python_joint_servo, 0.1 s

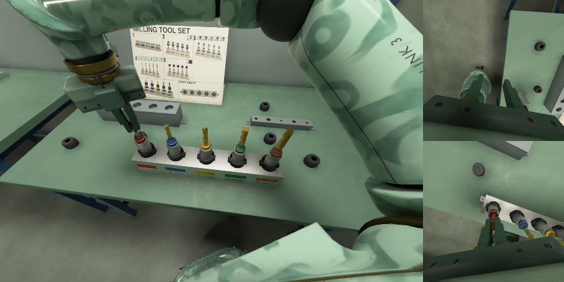R joints 130 -3 -101 76 150 -103 101, 482 78 181, -1 0 -100, 13 -99 0, 7. L joints 145 73 -103 107 -127 144 -146, 432 395 248, 1 0 -100, 81 -59 0, 43. Torso joints 214. Base. Camera 194 -24 421, 59 -20 -78, -32 -95 0
right.servo_j([2.261, -0.057, -1.757, 1.329, 2.626, -1.799, 1.755])
right.gripper.move(0.007)
left.servo_j([2.524, 1.271, -1.796, 1.873, -2.223, 2.510, -2.548])
left.gripper.move(0.043)
torso.move(0.214)
base.move(0.000, 0.000, 0.000)

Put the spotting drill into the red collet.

right.servo_j([2.236, -0.054, -1.766, 1.349, 2.588, -1.768, 1.754])
right.gripper.move(0.000)
